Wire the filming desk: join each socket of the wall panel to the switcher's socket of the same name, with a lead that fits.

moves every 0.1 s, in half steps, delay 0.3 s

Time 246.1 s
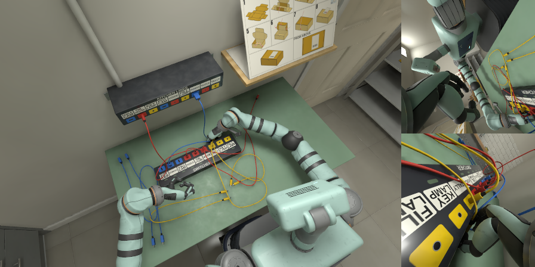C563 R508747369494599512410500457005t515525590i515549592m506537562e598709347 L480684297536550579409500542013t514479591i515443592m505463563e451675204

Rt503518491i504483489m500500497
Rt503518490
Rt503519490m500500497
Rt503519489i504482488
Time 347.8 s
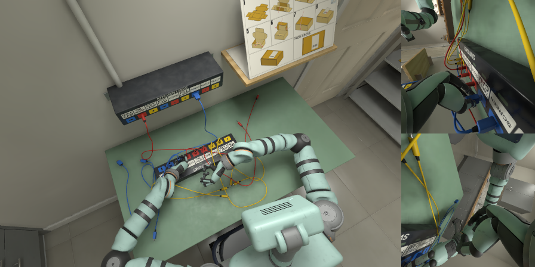C563 R493710310416550522474500403013t514521591i514557592m505536562e602705341 L466733335471566569411507455005t509470604i517453605m500450604e426690231

L500512503
L500516503t513460472m504515492
L497518503
L497520503
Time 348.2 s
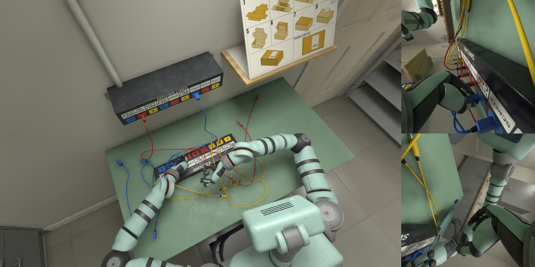C563 R494710310416550522474500403013t514521591i514557592m505536562e602705341 L466733335471566569411507455005t509469604i517453605m500450604e426690231

Lt511460473m503514493
L497516503e502498510
L497510503e502492507
L496502502e500498503
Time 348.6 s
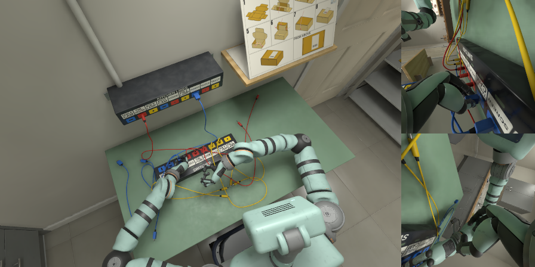C563 R494710310416550522474500403013t514521591i514557592m505536562e602705341 L466734335470566570411507455005t508469603i517453605m502450604e426691231

L497502500e500502503
Le502500507
hold
L500504500
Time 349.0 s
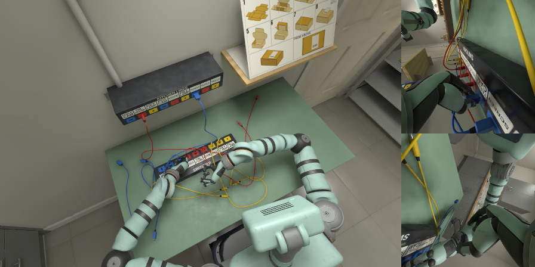C563 R493710310416550522474500403013t514521591i514557592m505536562e602706342 L466734335471566569411507455005t509469603i517453605m504450605e426690231

hold
L497508500
L496512502
L496518502
L496522502
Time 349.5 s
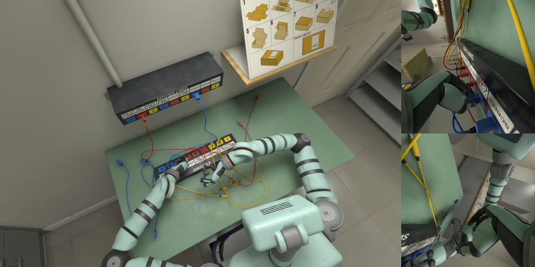C563 R493710310416550522474500403013t514521591i514557592m505536562e602705342 L466734335471566569411507455005t509469603i517452605m504450605e426689231

L494526500
L493528502
L495526503
L495522503
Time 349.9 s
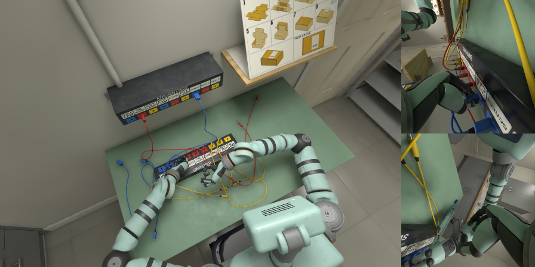C563 R494710310416549522474500403013t514521591i514557592m505536562e602705341 L466735334471565570411508455005t508468603i517452605m504449605e426691231

L495512503
L495504503
L495504503
hold
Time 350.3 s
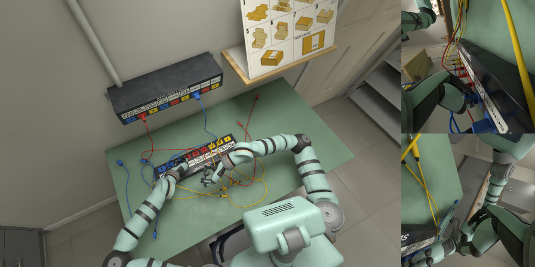C563 R494710310416550522474500403013t514521591i514557592m505536562e602706341 L466735335471566570411508455005t507468603i517452605m504449605e426691231

L497506500
hold
L500498500500500500500
hold
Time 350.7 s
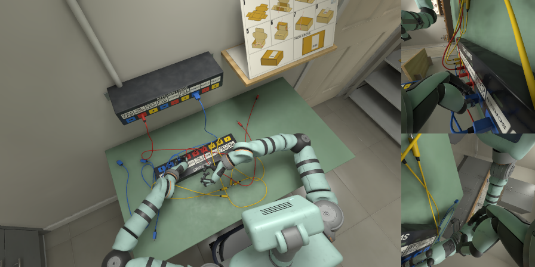C563 R494710310416550522474500403013t514521591i514557592m505536562e602705342 L466735335471566569411508455005t508468603i518452605m504449605e426690231

hold
hold
L503496497500500500500
hold
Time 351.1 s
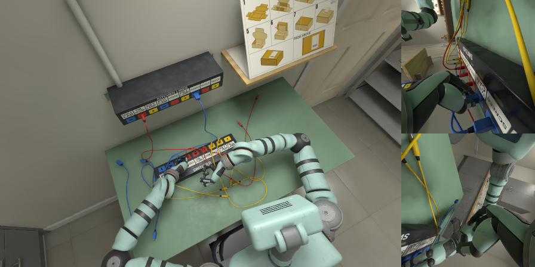C563 R493710310416550522474500403013t514521591i514557592m505536562e602705342 L466734335471566569411508455005t509468603i518452605m504449605e426690231

hold
hold
Lt509461475i498528483
L500500500t504479491i499515494m500507497
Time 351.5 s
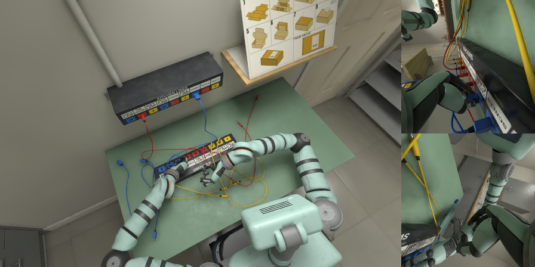C563 R493710310416550522474500403013t514521591i514557592m505536562e602705342 L466734335471566569411508455005t509468603i518452605m504449605e426690231

L499506502499500502500t500501500i499500500m500500501
L497508500i500499500m500499500
Lt500502500i500499500m500498500
Li500499499m500498499
Lt501503500i500498500m500497500
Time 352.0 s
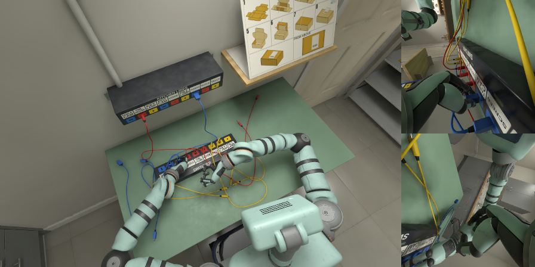C563 R494710310416550522474500403013t514521591i514557592m505536562e602705341 L466734335471566569411508455008t508470603i518451606m504448606e426690231

Lt503507500i500494499m500494499
Lt503506501i500494499m500495500
Lt503504501m499498500
Li500499500m499502501
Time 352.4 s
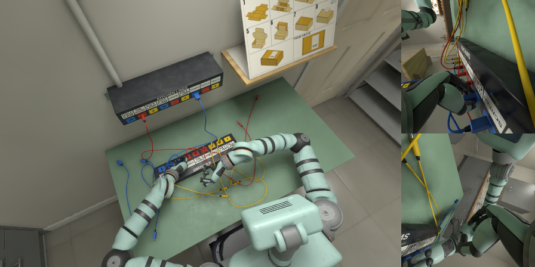C563 R493710310416550522474500403013t514521591i514557592m505536562e602705342 L465736335471567569411507455013t509472603i518448606m504445605e426691231

hold
Lm500502500
hold
hold
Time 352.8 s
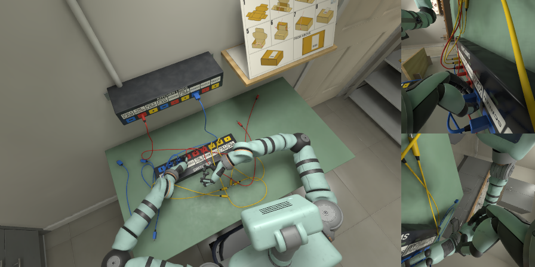C563 R493710310416550522474500403013t514521591i514557592m505536562e602705342 L465736335471567569411507455022t512477604i518443605m503443605e426691231

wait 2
L503490500
L502480501
L500472500
L500466500
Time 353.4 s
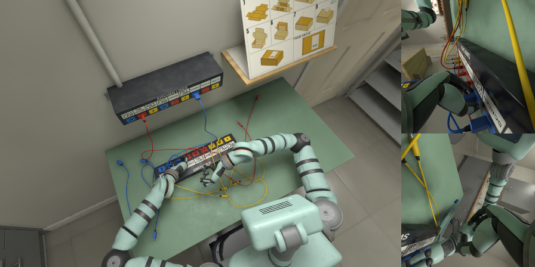C563 R493710310416550522474500403013t514521591i514557592m505536562e602705342 L465735335471567569411507455021t512477604i518444605m503444605e426690231

L500468500
L500476500
L501486498
L503492500
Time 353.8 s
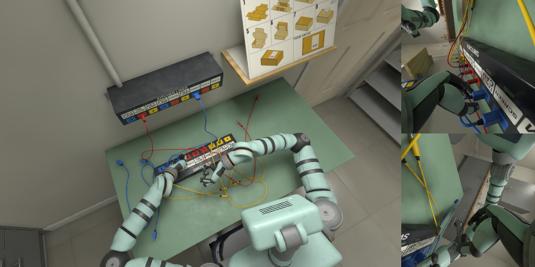C563 R493710310416550522474500403013t514521591i514557592m505536562e602705342 L465729336471567569411507455021t512477604i518444605m503444605e426687231

hold
hold
hold
Lt501495500i500504500m500505500
hold
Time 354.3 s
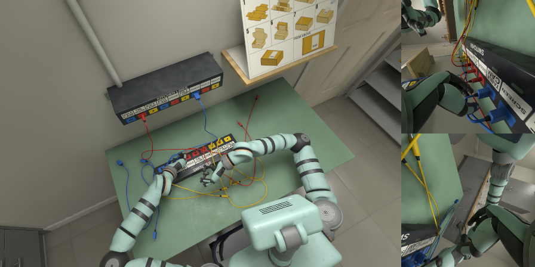C563 R493710310416550522474500403013t514521591i514557592m505536562e602705342 L464727336471567569411507455021t512477604i518444605m503444605e426686231

Li500504500m500505500
Lt500496500i500505500m500505500
Lt500496500m500505500
Lt500496500i500505500m500505500
Lt500496500i500499500m500506500
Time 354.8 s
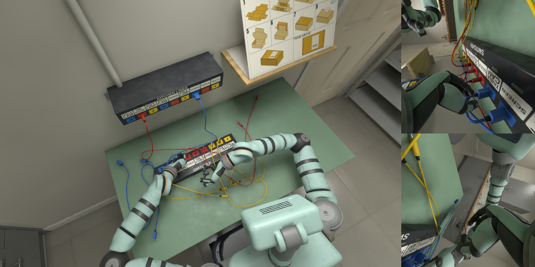C563 R493710310416550522474500403013t514521591i514557592m505536562e602705342 L464727336471567569411507455011t513472604i518448605m503450605e426686231

Lt500496500i500499500m500506500
Lt500496500m500506500
Lt500496500m500506499
Lt500495500m500505499
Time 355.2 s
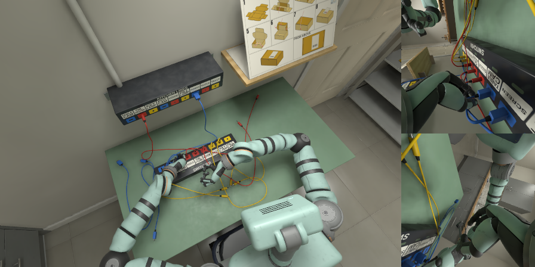C563 R493710310416550522474500403013t514521591i514557592m505536562e602705342 L464727336471567569411507455002t513468604i518450605m503456606e426686231

Lt500495500
Lt500494500
Lt501488496i499507498m501506497
Lt504472485i499519492m502513493
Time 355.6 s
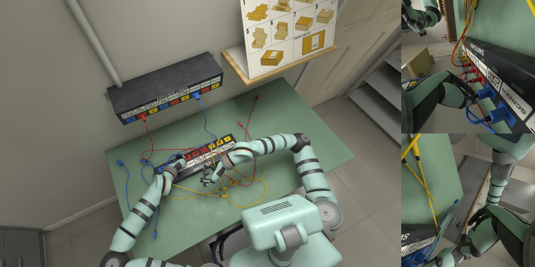C563 R493710310416550522474500403013t514521591i514557592m505536562e602705342 L464727336471567569411507455000t513465605i518450605m503459607e426686231

Lt505465481i498523489m502515491
Lt503473487i498518493m501511494
Lt502475489i496515494m501508496
Lt502479490i497514494m501506496
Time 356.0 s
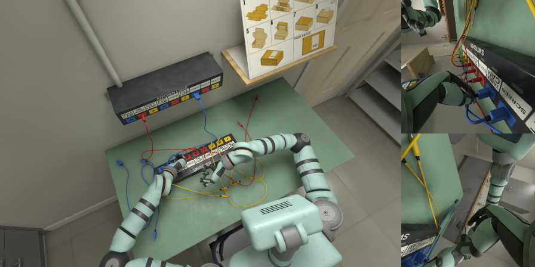C563 R493710310416550522474500403013t514521591i514557592m505536562e602705342 L464727336471567569411507455000t514462605i521452605m503462605e426686231

L501498498t501484494i498511496m500504498
Lt501489496i499508497m500503498
Lt501492497i499506498m500502499
hold
hold
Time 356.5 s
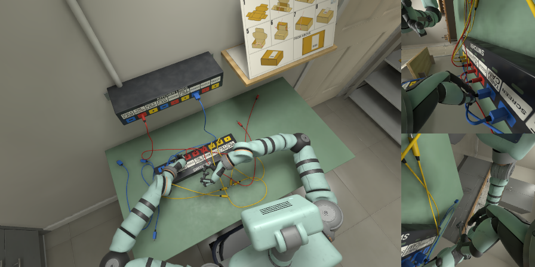C563 R493710310416550522474500403013t514521591i514557592m505536562e602705342 L464727336471567569411507455000t512462605i518451606m503463605e426686231

L501502498
L501504498
L501508498
L500510500
L500512500
L500516500497500500500
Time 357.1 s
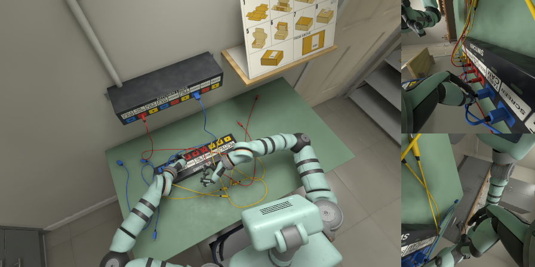C563 R493710310416550522474500403013t514521591i514557592m505536562e602705341 L465728336471566569411507455000t512463605i518451606m503463605e426687231

L500518500
L500520500t502490497i500507498e501504508
L499522502t502489497i500508498
L499524502t503488496i500509497m501503498
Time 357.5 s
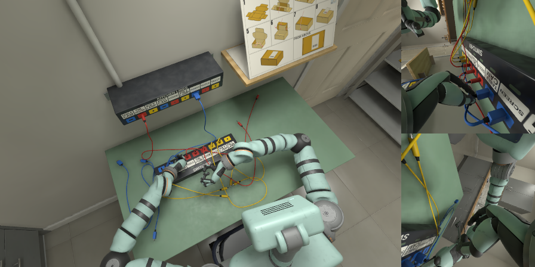C563 R494710310416550522474500403013t514521591i514557592m505536562e602705341 L465728335471566569411507455000t511463605i517451606m503463605e426687231

L499522502497500500500t503487495m501503498
L497518503t503485494i499511496
L496508505
L497498503t503483494i499512496m501504498
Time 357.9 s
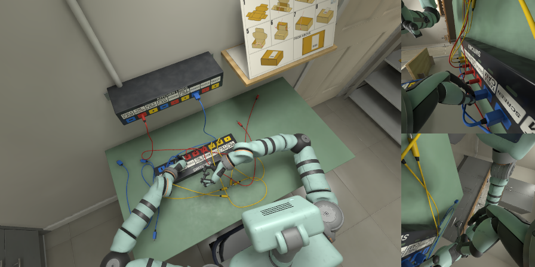C563 R494710310416550522474500403013t514521591i514557592m505536562e602706342 L465729335471566569411508455000t511463605i518450606m503463605e426687231

L497496503
Lt503481492i500514495m501505497
hold
Lt502479491i499515494
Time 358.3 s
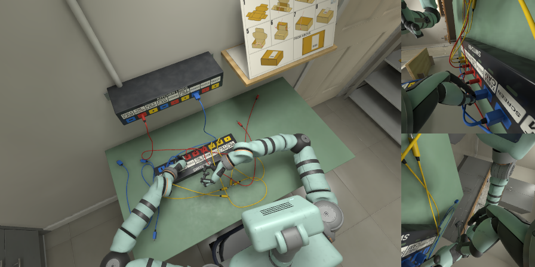C563 R493710310416550522474500403013t514521591i514557592m505536562e602706342 L465729335471567569411507455000t512463605i517450606m504463605e426687231

hold
L501498498t501477490i497516494m498507496
Lt502476489i497516493
L503498500t502475489i498517493
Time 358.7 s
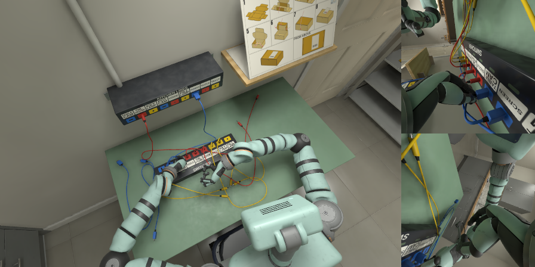C563 R493710310416550522474500403013t514521591i514557592m505536562e602705342 L464728335471567568411507455000t514463605i519451606m506462605e426686231

Lt502474488i499518492m499507496
Lt502473487i499519492m499507496
L503498497t502472486m499508495
Lt502471486
L501500498t502471485i494520491
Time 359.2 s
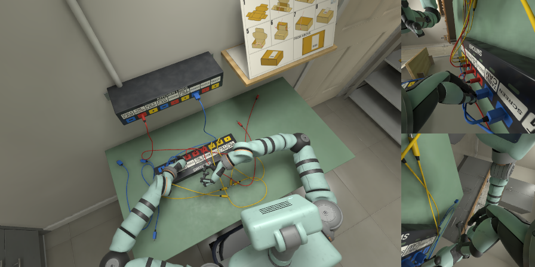C563 R493710310416550522474500403013t514521591i514557592m505537562e602705342 L464728335471567568411507455000t514462605i521451606m504463605e426686231

hold
Lt503471484i494521490m500507496
Lt502481491i498515494m500500499
Lt501502498i499502497m499487501
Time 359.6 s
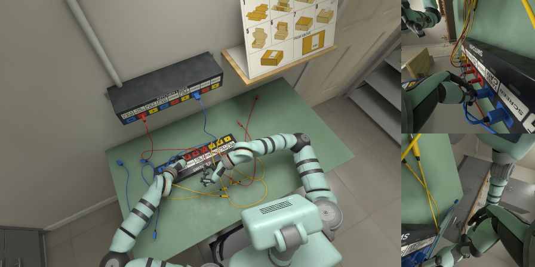C563 R493710310416550522474500403013t514521591i514557592m505536562e602705342 L465728335471567568411507455000t514460605i520450606m504465603e426686230

Lt499516500i499494499m499479502
Lt500518500i499492500m499478503
Lt499517500i499493500m500481502
Lt500508500i499496500m500491500
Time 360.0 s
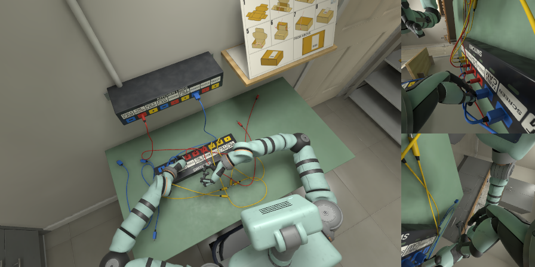C563 R493710310416550522474500403013t514521591i514557592m505536562e602705342 L464728335471567568411507455000t513462604i519449606m504461603e426686230

Li499499500m500499500
Lm500502500
Li500501500
hold
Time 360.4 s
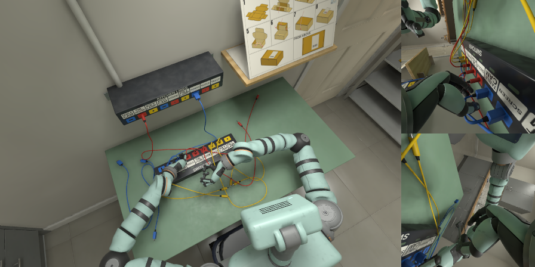C563 R493710310416550522474500403013t514521591i514557592m505536562e602705342 L464728335471567568411507455025t513479604i518442605m503440605e426686230

L505498494m500501500
L507498488
L513492475
L519486461
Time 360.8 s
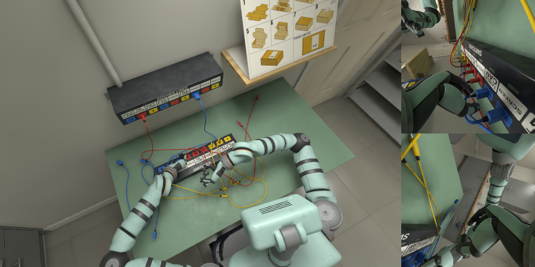C563 R493710310416550522474500403013t514521591i514557592m505536562e602705342 L464728335471567568411507455024t513479604i518443605m503442605e426686230

L526480451
L529476444500502500500
L531468445
L528462451
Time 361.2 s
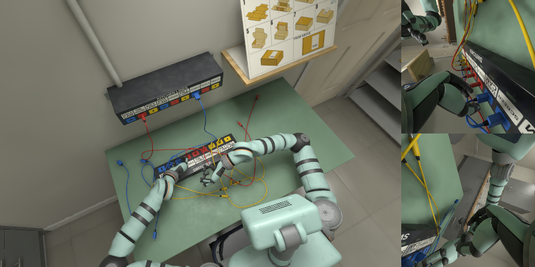C563 R493710310416550522474500403013t514521591i514557592m505536562e602705342 L467727329471567569411507455023t513479605i518443605m503443605e426685224

L524466465
L517474480
L508486491
hold
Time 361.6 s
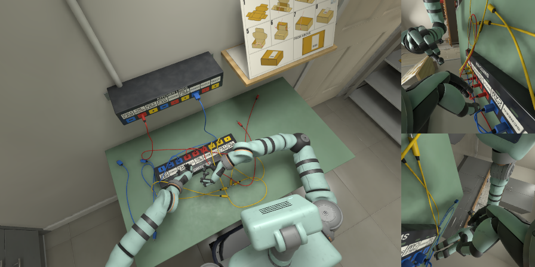C563 R493710310416550522474500403013t514521591i514557592m505536562e602705342 L473720317471567569411507456023t513479605i518443605m503443605e426682217

hold
L504496498
L504496498
Lt500501500i500498500
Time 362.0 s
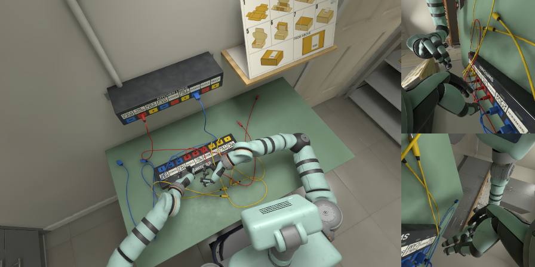C563 R493710310416550522474500403013t514521591i514557592m505536562e602705342 L475718316471567569411507456023t513479605i518443605m503443605e426681216

Lt499507502i499491502m500507495
Lt499518501i497479501m501516481
Lt500527500i496473499m501520466
Lt501525497i496477497m501513465
Li498487497m500505479
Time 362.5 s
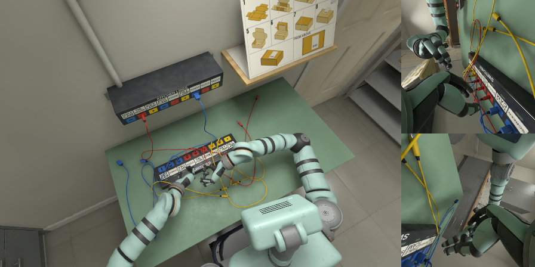C563 R493710310416550522474500403013t514521591i514557592m505536562e602705342 L475718316471567569411507456028t512482606i517438607m504447603e426681216

Li498495498m501501489
hold
Lm501500496
Li500498499
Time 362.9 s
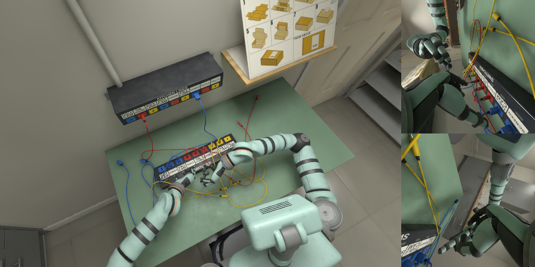C563 R493710310416550522474500403013t514521591i514557592m505536562e602705342 L475718316471567569411507456058t513508604i513413604m505463567e426681216

hold
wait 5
R516494503 L497498500499500510500t500492500i500505499e500490506
R531488510 L490498499498502522500t500487496i500511492
R553480518 L483498501496506536500t500483489i500512491
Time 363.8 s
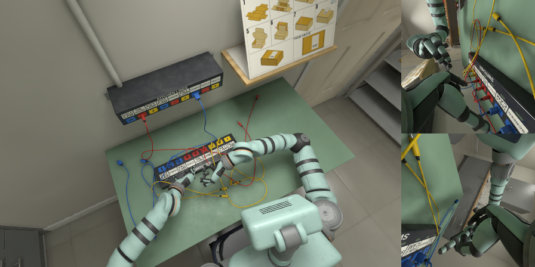C563 R493710310416550522474500403013t514521591i514557592m505536562e602705342 L475718316471567569411507456059t513510603i513415605m506463562e426681216

R573474525 L472498505493510549500t500486488i500511487
R591468532 L464496506489514556500t500489490i500509491
R600464537 L458496504486516557500t501490495i501510495
R604464538 L454496505482516556500t499498500i500501500
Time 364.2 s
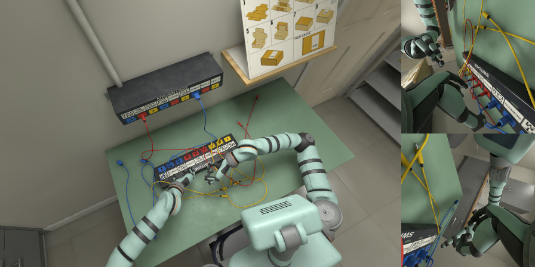C563 R502707314416550522474500403013t514521591i514557592m505536562e613705341 L471718316460561568410487459037t513495598i513427598m506463562e427678219

R604464538 L451496506481518554500t501487497i502511496m500500498
R604464538 L449494504479520553500t500497500i500503500m499500500
R603462536 L446494505476522550500t501492498i502510497m500500499
R603462539 L445494506474524549500t500505501i500498502m500500501e509484526
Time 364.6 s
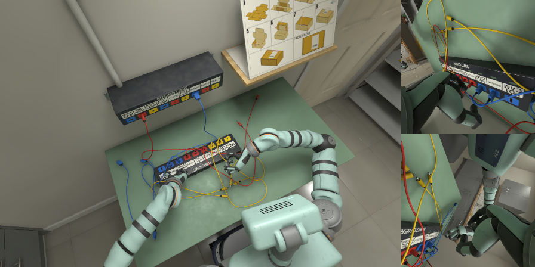C563 R524700322416549523474500403013t514521591i514558592m505536562e635703336 L460717318446549568420446475024t513486591i513435592m506463562e428676223

R604464538 L445494506473524548500t500502500i500501500e511478525
R604464538 L442494506470524545500i499496501
R601464538 L441494505468526544500
R592468533500498497500 L438498505467528543500
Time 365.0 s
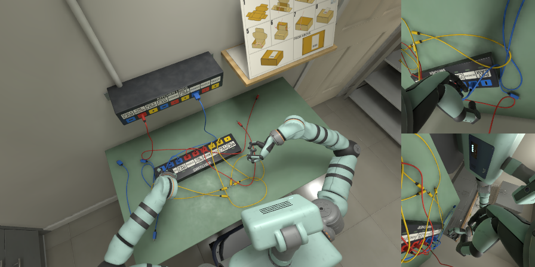C563 R546693331416549522474500403013t514521591i514557592m505536562e653699325 L448717319442541570444417501016t514481590i515442591m505464562e430672227

R579470527 L437498507464530543500
R559478520e517492480 L437498507461530543500
R537486512 L437500507458530543500
R520492504 L435502508455530541500
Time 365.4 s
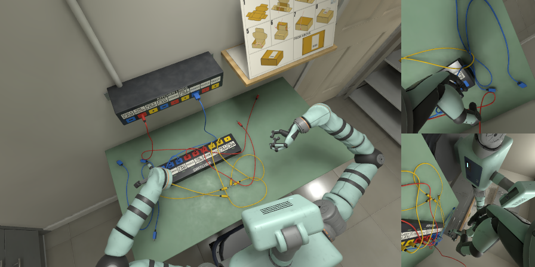C563 R568686339416550522475500403013t514521591i514557592m505536562e663692315 L434716321444540573477408532018t514482590i514439591m505463562e432669232

L435506508452532538500
L436508511449532538500
L437512513448530540500
L441516511445530537500
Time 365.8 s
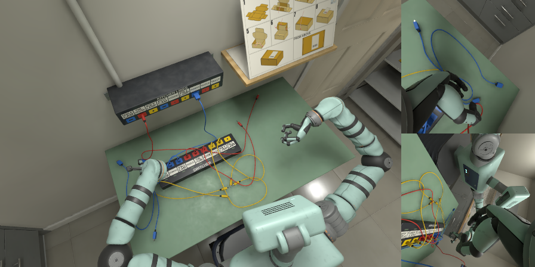C563 R575683342416550521475500403013t514521591i514557592m505536562e664691314 L420717323449548571515423563018t514482590i514439591m505463562e435665239

L444520511445528535500
L450530513447524532500
L457540514454520527500
R500498497 L466548513466516519500
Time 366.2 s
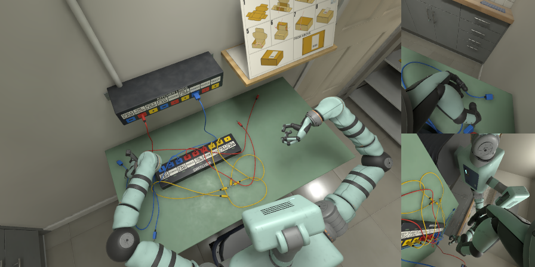C563 R574683342416551522475500403013t514521591i514557592m505536562e664691314 L407721326450562560548463579018t514482590i514439591m505463562e440665250

L475550511480510512500
L486540504491504505500
L494526500
L498512499
